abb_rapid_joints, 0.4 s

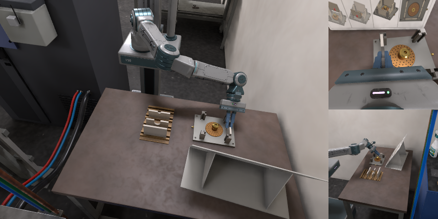R joints -25 88 74 78 50 -88 109, 521 533 874, 73 0 -68, 0 -100 0, 8. Torso joints 562. Base. Camera 1125 285 1624, -65 -7 -76, -17 98 5
MoveAbsJ [-25.1,88.0,73.8,77.6,49.7,-87.9,108.8], vmax, fine, tool0;
g_MoveTo 7.8;
Set_torso [561.8];
Set_base [0.0,0.0,0.0];

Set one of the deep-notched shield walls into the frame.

MoveAbsJ [-25.0,87.9,73.8,77.8,49.8,-87.9,108.9], vmax, fine, tool0;
g_MoveTo 33.5;
